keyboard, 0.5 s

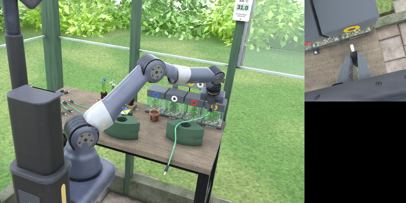R 342 609 1318, 13 93 34, 94 0 -35, 12. Base. Camera 746, 3 41 91, 100 -7 0

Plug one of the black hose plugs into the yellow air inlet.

> d9 f2 w11 k1 e1 x12
